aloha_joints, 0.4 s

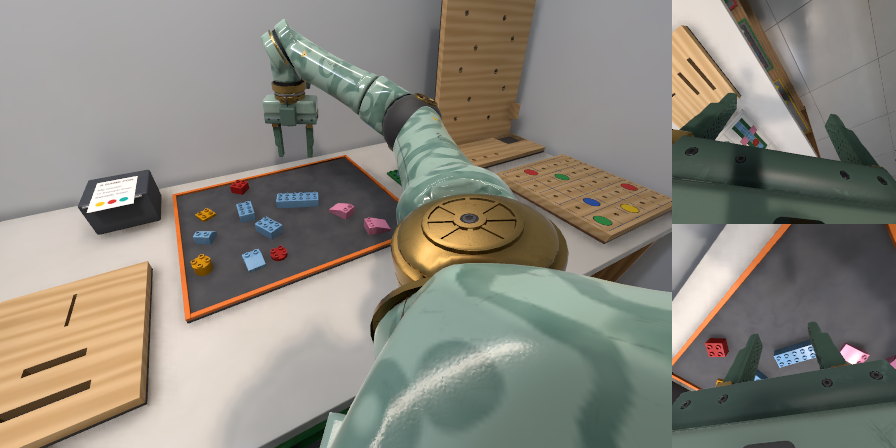R joints 96 82 -55 69 -152 137 9, 481 -651 100, 0 -2 -100, -97 -24 0, 58. L joints 151 29 -100 98 163 -116 106, 511 110 236, 1 0 -100, 0 100 0, 110. Torso joints 112. Base. Head -73 39. Camera 207 -82 390, 23 -74 -64, -96 -29 0
[2.633, 0.499, -1.749, 1.708, 2.850, -2.022, 1.856, 1.00, 1.681, 1.427, -0.955, 1.200, -2.659, 2.391, 0.152, 0.52, 0.112, 0.000, 0.000, 0.000, -1.273, 0.688]

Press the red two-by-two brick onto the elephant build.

[2.633, 0.500, -1.749, 1.708, 2.851, -2.022, 1.856, 1.00, 1.844, 1.198, -1.181, 1.031, -2.580, 2.254, 0.467, 0.52, 0.112, 0.000, 0.000, 0.000, -1.273, 0.688]
